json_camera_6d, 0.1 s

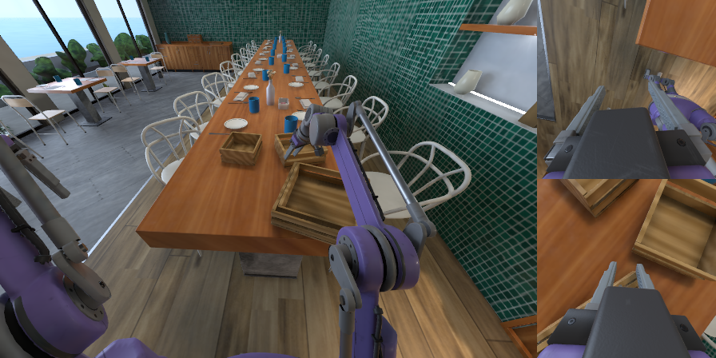R 96 -103 771, -25 38 89, 86 -34 38, 36. L -509 40 395, 0 74 68, 96 -20 21, 80. Camera 566, 0 -74 -67
{"right": {"position": [0.096, -0.103, 0.771], "rotation": [-0.450, -0.861, 0.238, 0.858, -0.344, 0.381], "gripper": 0.036}, "left": {"position": [-0.509, 0.040, 0.395], "rotation": [-0.288, -0.646, 0.707, 0.958, -0.196, 0.211], "gripper": 0.080}}

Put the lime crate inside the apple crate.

{"right": {"position": [0.084, -0.139, 0.811], "rotation": [-0.335, -0.926, 0.175, 0.915, -0.275, 0.297], "gripper": 0.036}, "left": {"position": [-0.509, 0.040, 0.395], "rotation": [-0.288, -0.646, 0.707, 0.958, -0.196, 0.211], "gripper": 0.080}}
